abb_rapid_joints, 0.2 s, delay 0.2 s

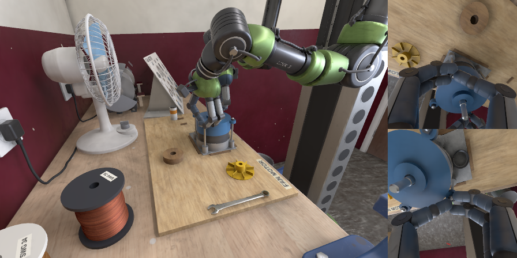R joints -28 5 106 31 -82 135, 455 43 108, 0 4 -100, -23 -97 -4, 0, tips 0 -9 129, 12 9 131, -12 2 130. L joints -2 11 98 38 -90 119, 556 131 107, 1 -4 -100, 35 -93 4, 0, tips 0 11 128, 12 -1 130, -12 -8 131. Torso joints 749. Base. Camera 721 562 322, -27 -86 -44, -95 32 -3
T_ROB_R: MoveAbsJ [-27.6,4.9,106.4,31.1,-82.1,134.6], vmax, fine, tool0;
T_ROB_R: g_MoveTo 0.0;
T_ROB_R: Set_thumb [0.0,-8.5,128.6];
T_ROB_R: Set_index [11.5,9.4,131.2];
T_ROB_R: Set_middle [-11.5,1.7,129.8];
T_ROB_L: MoveAbsJ [-2.0,11.3,98.1,38.4,-89.9,119.4], vmax, fine, tool0;
T_ROB_L: g_MoveTo 0.0;
T_ROB_L: Set_thumb [0.0,10.5,127.5];
T_ROB_L: Set_index [11.5,-1.4,129.5];
T_ROB_L: Set_middle [-11.5,-8.0,130.8];
Set_torso [748.7];
Set_base [0.0,0.0,0.0];

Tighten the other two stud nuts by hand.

T_ROB_R: MoveAbsJ [-27.6,4.3,106.8,31.4,-81.4,133.9], vmax, fine, tool0;
T_ROB_R: g_MoveTo 0.1;
T_ROB_R: Set_thumb [0.0,-10.0,128.7];
T_ROB_R: Set_index [11.5,11.1,131.2];
T_ROB_R: Set_middle [-11.5,3.6,129.8];
T_ROB_L: MoveAbsJ [-1.7,11.3,97.9,38.9,-89.7,119.4], vmax, fine, tool0;
T_ROB_L: Set_thumb [0.0,12.0,127.6];
T_ROB_L: Set_index [11.5,-2.6,129.5];
T_ROB_L: Set_middle [-11.5,-9.6,131.0];
Set_base [-0.1,0.0,0.0];
